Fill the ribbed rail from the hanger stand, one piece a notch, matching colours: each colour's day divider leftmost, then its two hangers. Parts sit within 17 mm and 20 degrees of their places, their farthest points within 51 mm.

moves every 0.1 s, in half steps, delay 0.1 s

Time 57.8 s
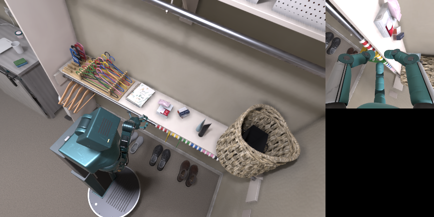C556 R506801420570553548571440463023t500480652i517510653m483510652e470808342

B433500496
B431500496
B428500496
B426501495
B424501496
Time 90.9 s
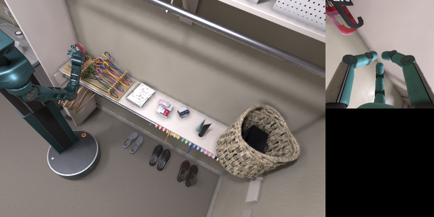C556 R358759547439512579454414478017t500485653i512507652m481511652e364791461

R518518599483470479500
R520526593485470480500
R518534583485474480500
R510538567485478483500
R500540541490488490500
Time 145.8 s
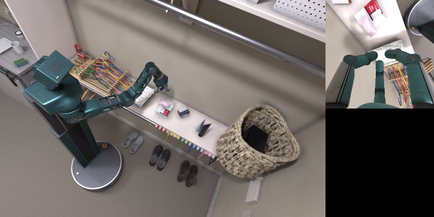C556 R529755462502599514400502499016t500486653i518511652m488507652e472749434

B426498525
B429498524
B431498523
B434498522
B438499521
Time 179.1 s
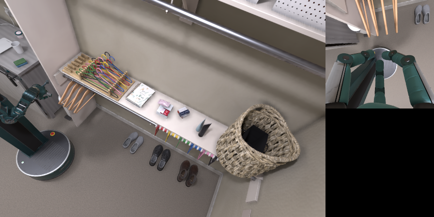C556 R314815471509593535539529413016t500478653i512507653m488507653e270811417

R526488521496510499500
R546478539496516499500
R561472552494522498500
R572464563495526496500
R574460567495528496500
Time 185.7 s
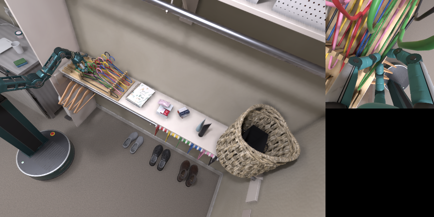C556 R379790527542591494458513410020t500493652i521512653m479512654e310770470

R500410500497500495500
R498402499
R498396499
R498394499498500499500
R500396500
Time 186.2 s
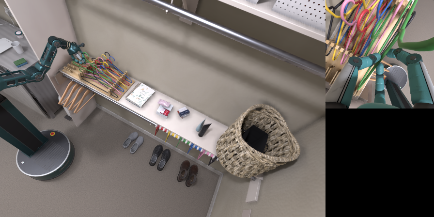C556 R379769528545589492459513410020t500493652i521512653m479512654e313758476

R500400500498500499500
R498408499
R498430499500500497500
R498454499
R500478500
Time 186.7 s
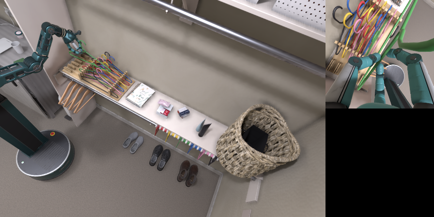C556 R379744527545589492459513410020t500493652i521512653m479512654e316740480

hold
hold
hold
R486508489
R471520479499498502500
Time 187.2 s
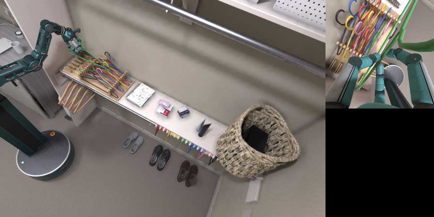C556 R379740528546588492459513410020t500493652i521512653m479512654e316738480

R452536464
R437550454497496503500
R429566451499494504500
R431574452499494504500
R433584456498494506500
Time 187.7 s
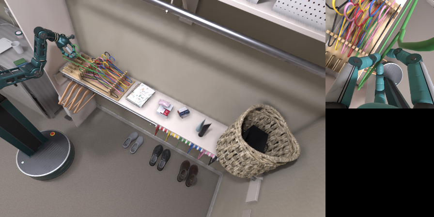C556 R367750519545589493462512408020t500493652i521512653m479512654e312756478

R433588462499494507500
R434590467499494507500
R435590469499492507500
R434588467499492507500
R432586466499492507500
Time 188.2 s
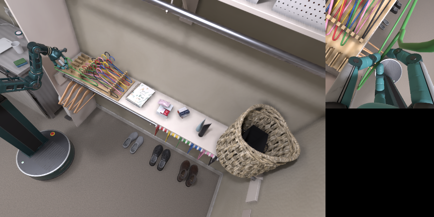C556 R350773509541591496467510406020t500493652i521512653m479512654e302779469

R428582465498492509500
R426580464497492510500
R423576461497492510500
R422572460495490509500
R420568459494490511500
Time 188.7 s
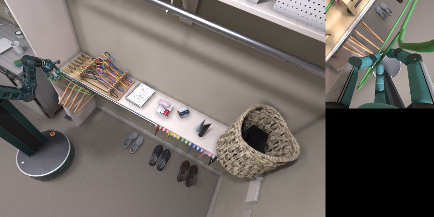C556 R333792501535594498473508404020t500493652i521512653m479512654e288797455

R420564459493488512500
R421558457493486512500
R427552460494484511500
R444540468495488509500
R462526477495492506500
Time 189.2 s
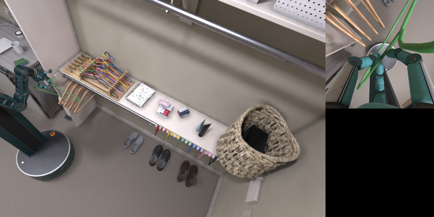C556 R310810489526597496485500401020t500493652i521512653m479512654e275807438

R480512489
R494504498499498502500
hold
hold
hold
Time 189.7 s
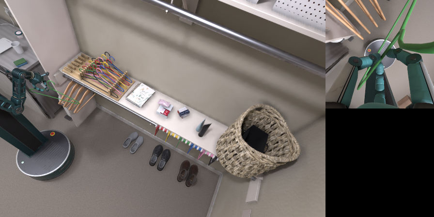C556 R305814486523597495489498401020t500493652i521512653m479512654e272809434

B502500500
B505500500
B509500501
B514500501
B518500501
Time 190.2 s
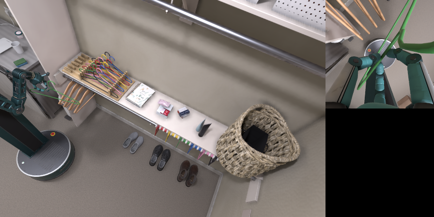C556 R306814485523597495489498401020t500493652i521512653m479512654e274809433

B522500501
B526500501
B530500501
B533500502
B537500502
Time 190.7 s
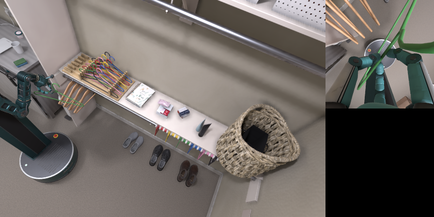C556 R317814480523597495489498401020t500493652i521512653m479512654e284809427

B541500502
B544500502
B548500502
B551500503
B554500503
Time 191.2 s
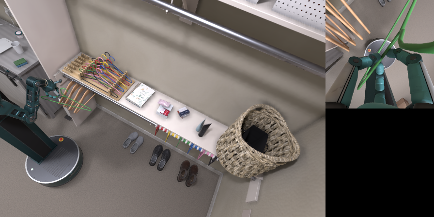C556 R335814469523597495490498401020t500493652i521512653m479512654e303809417

B556500503
B560500503
B563500503
B565500504
B567500504
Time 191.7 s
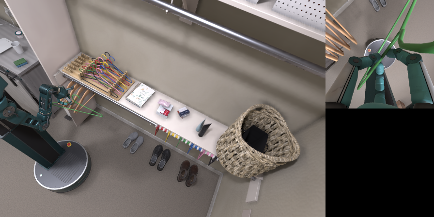C556 R361814456523597496491498400020t500493652i521512653m479512654e329809403

B569500504
B572500503
B573500504
B575501504
B576501504
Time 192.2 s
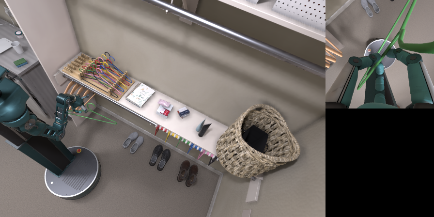C556 R389814441523597496492498400020t500493652i521512653m479512654e360809386

B578500503
B578500502
B580500503
B580501504
B580501504
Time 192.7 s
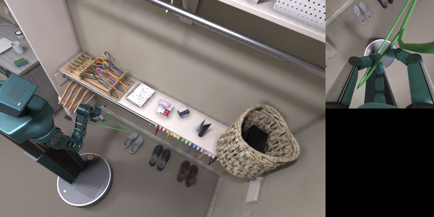C556 R427814422523597496493498400020t500493652i521512653m479512654e396809368

B580500504
B581500502
B581500504
B579501505
B578500504
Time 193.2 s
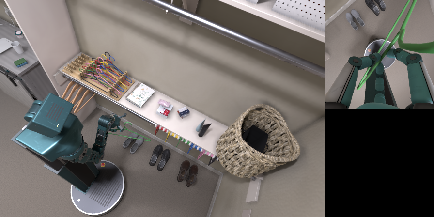C556 R459814406523597497495498400020t500493652i521512653m479512654e433809350

B578500503
B577500503
B575500504
B574500503
B573500504
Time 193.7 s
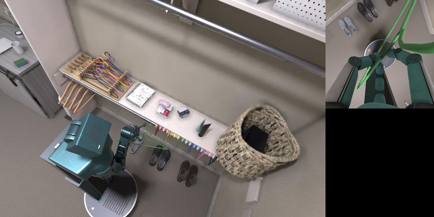C556 R495814389523597497496498400020t500493652i521512653m479512654e469809333

B571501504
B568501504
B565500502
B563500501
B561500502
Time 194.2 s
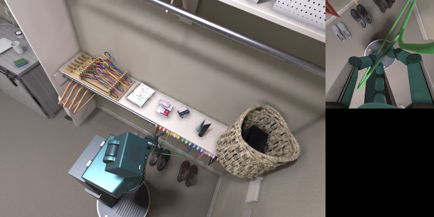C556 R527814374523597497497498400020t500493652i521512653m479512654e501809318

B559500504
B556500503
B552500503
B549500503
B545500503
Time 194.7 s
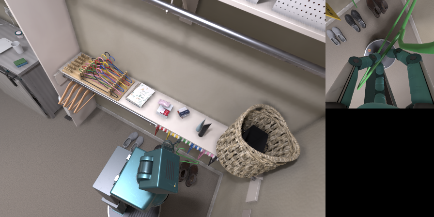C556 R557814361523597498498498400020t500493652i521512653m479512654e529809306

B542500502
B538500502
B535500502
B532500502
B528500501
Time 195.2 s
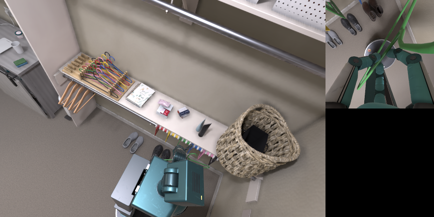C556 R576814352523597498499498400020t500493652i521512653m479512654e548809297

B523500501
B519500501
B515500501
B512500500
B507500500
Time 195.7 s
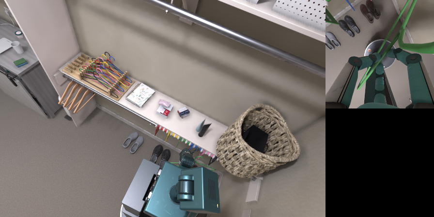C556 R586814348523597498499498400020t500493652i521512653m479512654e558809293

hold
hold
hold
R495508496500494500500
R496520489499486502500
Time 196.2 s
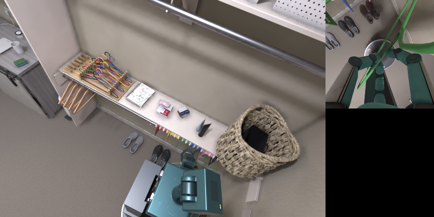C556 R588814347523597498499498400020t500493652i521512653m479512654e560809292

R492536481499476502500
R487546474499468502500
R479552468500464503500
R475554464502462504500
R473552463502460504500
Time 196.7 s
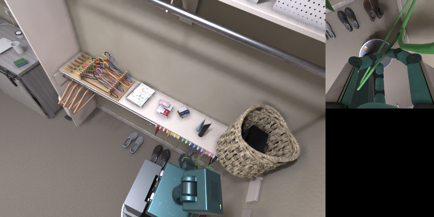C556 R585823343522598502522497402020t500493652i521512653m479512654e556811280

R472552462502460504500
R469552462503462503500
R469552462506462502500
R468548464507462501500
R466546465508462499500
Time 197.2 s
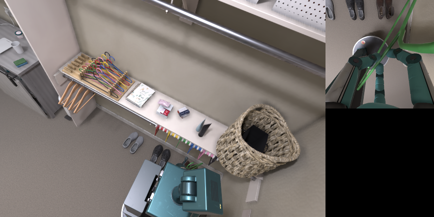C556 R577837333517598512554501416020t500493652i521512653m479512654e547810261

R465544470511462496500
R468540476514462496500
R470534483518464494500
R472530487520466491500
R472524493522470489500
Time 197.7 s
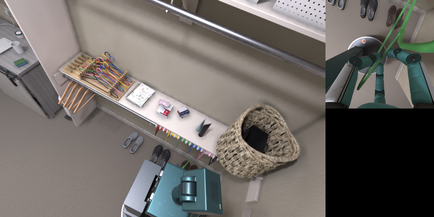C556 R568848327513595527579507439020t500493652i521512653m479512654e535806249

R476522501523474488500
R491536518520480491500
R506554533513488493500
R526560554
R536554570501498498500
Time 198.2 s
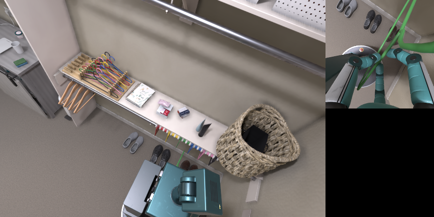C556 R564855328514588545590509456020t500493652i521512653m479512654e531804245

R544538582
R546522586
R549512589
R548510587
R546508586502500501500
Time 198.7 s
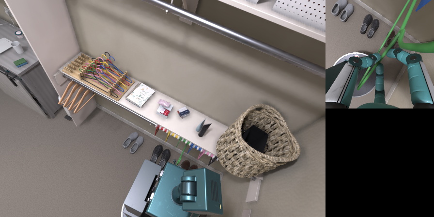C556 R574866348514588546590508458020t500493652i521512653m479512654e546810262

R542508582503500503500
R539504580503500503500
R537500576503500503500
R532498569503500505500
R528496564503500505500
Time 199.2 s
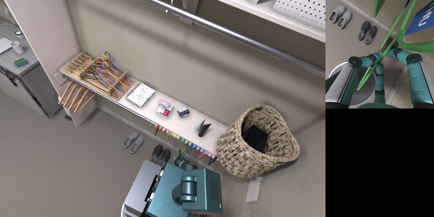C556 R586868372512587547590510458020t500493652i521512653m479512654e559810282

R526494557503500505500
R523492552
R521500545503500503500
R517510537
R513520526
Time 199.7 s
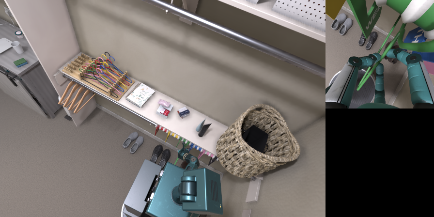C556 R592867386509587549590515458020t500493652i521512653m479512654e568806296

R507524516
R502524510
R502518504
R500510503
hold
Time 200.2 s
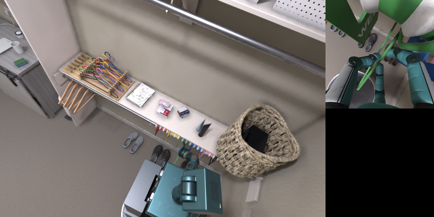C556 R594873391508586550590515458020t500493652i521512653m479512654e572803302

R500500500
hold
Rt500495499i499499499m500500498
Rm498501499
Rt500495499i498499498m497502499
Rt500495499i498499498m499501499
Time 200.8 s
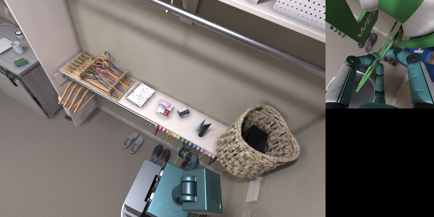C556 R594873391508586550590515458022t500490652i521512653m479512653e572803302

Rt500493500i499500499m501500499
Rt500496501i501500501m502499500
hold
Rt500500501
hold
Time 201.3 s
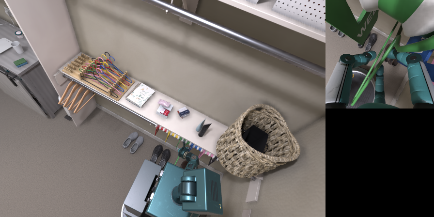C556 R594873391509586550590515458026t500483652i520511652m479512652e572803302

hold
Rt500499500
hold
R496486492
R492472481
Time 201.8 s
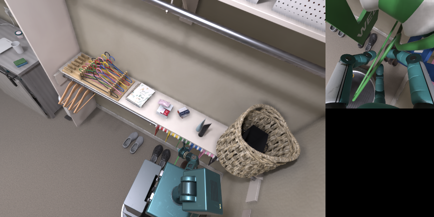C556 R594873391509586550590515458027t500482652i520512652m479512652e572803302

R479464455
R467462432
R464456427497502500500
R473446437496506499500
R502428468493512499500
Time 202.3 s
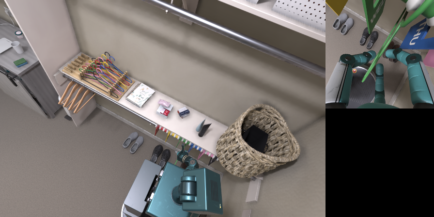C556 R589864379509587549589515458027t500482652i520512652m479512652e564809288

R530410501492520501500
R544398512492526501500
R543394501493530499500
R538394484495532496500
R531394474499536494500
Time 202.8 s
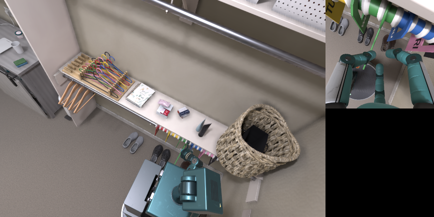C556 R595841375517589541580512441027t500482652i520512652m479512652e564809288

R528404474504536495500
R528414481504534495500
R525436492503528497500
R518458499501520498500
R510480500
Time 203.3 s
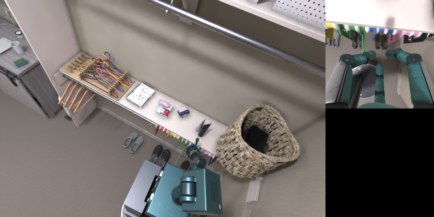C556 R603818370532588536560510421027t500482652i520512652m479512652e566808291

R503492500
R501500498500500500500
R500500500
hold
B499500500
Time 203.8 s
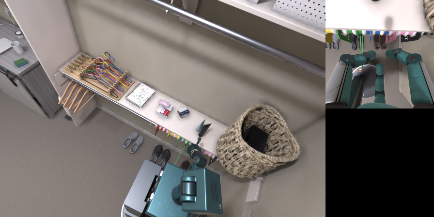C556 R604815370533588534556511418027t500482652i520512652m479512652e567808293

B496500500
B491500500
B486500499
B482500499
B479500498
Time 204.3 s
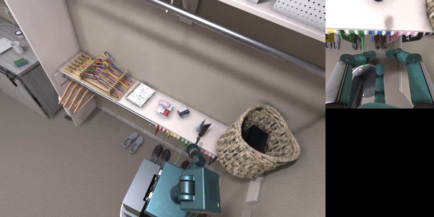C556 R602815371533588535556511418027t500482652i520512652m479512652e564808294

B475500498
B472500498
B468500498
B464500497
B460500497
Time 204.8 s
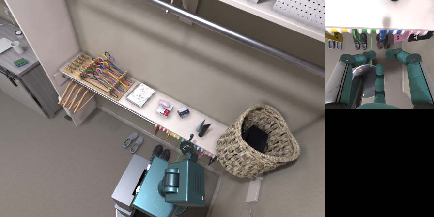C556 R590815376534588534556511418027t500482652i520512652m479512652e552808299

B457500497
B453500497
B450500496
B447500496
B444500496
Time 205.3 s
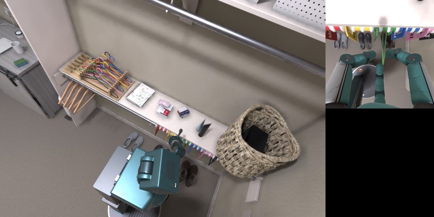C556 R572815384534588534555511417027t500482652i520512652m479512652e531808308

B441500496
B438500495
B435501495
B433501495
B432500496
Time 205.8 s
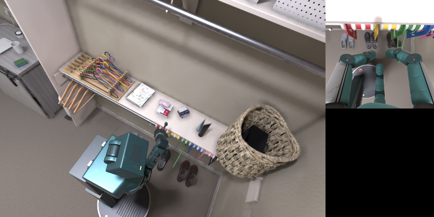C556 R544815397535588533554511416027t500482652i520512652m479512652e503808320

B430500497
B427500496
B425501494
B425501495
B423501495
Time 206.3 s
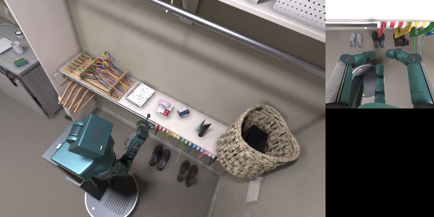C556 R512815411535588533552511416027t500482652i520512652m479512652e470808336

B422500497
B421500496
B420500495
B420501494
B420501494
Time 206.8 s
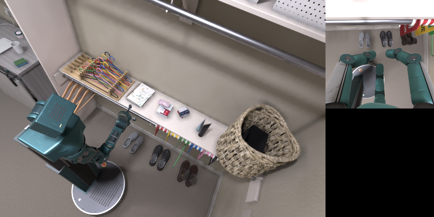C556 R477815429536588532551511415027t500482652i520512652m479512652e434808354

B420501495
B419500496
B420500496
B421500495
B421501494
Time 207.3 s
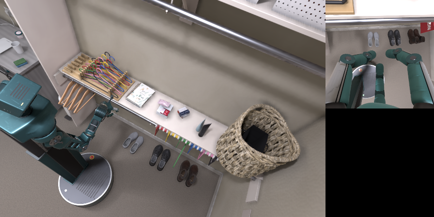C556 R442815447536588532549511414027t500482652i520512652m479512652e398808372

B422501494
B423501495
B426500497
B427500496
B428500495
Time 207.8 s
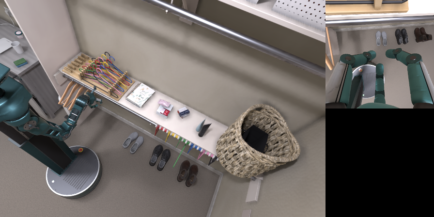C556 R409815464537588531548511413027t500482652i520512652m479512652e363808391

B430500494
B432500496
B434500495
B437500495
B440500495
